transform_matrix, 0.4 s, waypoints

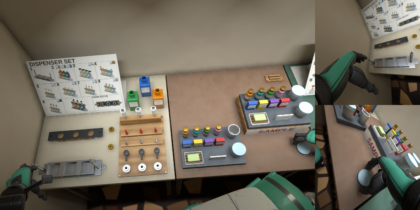R 93 -632 25, -1 0 -100, 97 26 0, 67, tips 15 6 124, 24 88 125, 7 88 125, -10 40 66, -22 39 59. L 533 357 241, 1 0 -100, -100 0 -1, 96, tips 15 12 123, 21 -106 124, 4 -106 125, -13 -107 122, -28 -104 102. Base. Camera 133 65 1056, 44 -24 -87, -55 -83 -6
right matrix: -0.258 0.966 -0.005 0.093 0.966 0.258 0.003 -0.632 0.004 -0.004 -1.000 0.025; gripper: 0.067; thumb: 0.015 0.006 0.124; index: 0.024 0.088 0.125; middle: 0.007 0.088 0.125; ring: -0.010 0.040 0.066; little: -0.022 0.039 0.059
left matrix: -0.001 -1.000 0.009 0.533 -1.000 0.001 -0.003 0.357 0.003 -0.009 -1.000 0.241; gripper: 0.096; thumb: 0.015 0.012 0.123; index: 0.021 -0.106 0.124; middle: 0.004 -0.106 0.125; ring: -0.013 -0.107 0.122; little: -0.028 -0.104 0.102
base: 0.000 0.000 0.000

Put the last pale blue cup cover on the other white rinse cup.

right matrix: -0.258 0.966 -0.005 0.093 0.966 0.258 0.002 -0.632 0.003 -0.004 -1.000 0.015; gripper: 0.066; thumb: 0.014 0.006 0.124; ring: -0.010 0.041 0.066; little: -0.022 0.040 0.059
left matrix: -0.001 -1.000 0.008 0.533 -1.000 0.001 -0.003 0.357 0.003 -0.008 -1.000 0.241
